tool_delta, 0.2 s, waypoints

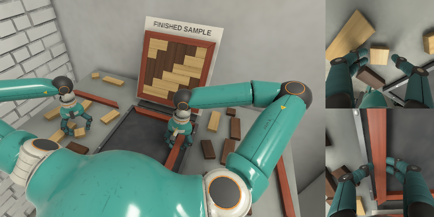R 79 625 481, -1 100 -2, -93 0 37, 24, tips 0 -21 145, 12 20 146, -12 21 146. L -355 652 580, 1 100 -2, 92 0 38, 54, tips 0 36 145, 12 -35 146, -12 -35 146. Base. Camera 680, 2 66 75, 100 -3 0

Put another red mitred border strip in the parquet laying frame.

R499500512500505501485t500515494i500486495m500486495 L500500508500500500500t500500500i500500500m500500500 B500500500
